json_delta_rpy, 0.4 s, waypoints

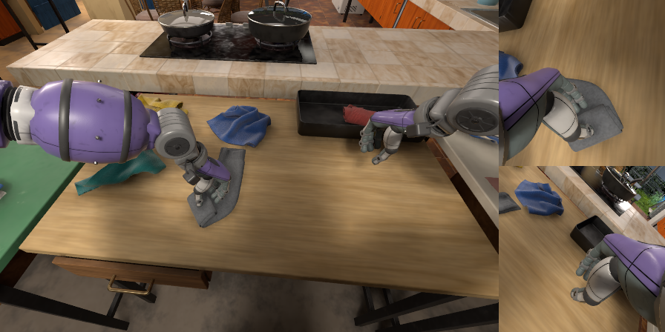R 517 -277 952, 0 0 -100, 98 20 0, 22, tips 15 28 124, 21 65 125, 4 65 125, -13 66 122. L 467 102 834, -21 29 -93, -54 76 36, 31, tips 15 -23 125, 21 -70 127, 4 -69 125, -13 -68 122. Base. Head 0 49. Camera 166 0 1305, 66 0 -75, 0 -100 0

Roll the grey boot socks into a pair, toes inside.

{"right": {"grip": 0.24, "thumb": {"thumb_x": 0.2, "thumb_y": -0.3, "thumb_z": -0.1}, "index": {"index_x": 0.0, "index_y": 0.7, "index_z": 0.0}, "middle": {"middle_x": 0.0, "middle_y": 0.5, "middle_z": -0.5}, "ring": {"ring_x": 0.0, "ring_y": 0.1, "ring_z": 0.0}}, "left": {"position": {"x": -3.5, "y": 4.5, "z": 1.1}, "rotation": {"roll": -1.2, "pitch": -1.1, "yaw": 0.0}, "grip": 0.40, "thumb": {"thumb_x": 0.0, "thumb_y": 2.8, "thumb_z": 0.2}, "index": {"index_x": 0.0, "index_y": -3.1, "index_z": -1.0}, "middle": {"middle_x": 0.0, "middle_y": -4.1, "middle_z": -0.6}, "ring": {"ring_x": 0.3, "ring_y": -5.7, "ring_z": -0.6}}, "base": {"forward": 0.1, "left": -0.3, "turn_left": 0.0}}
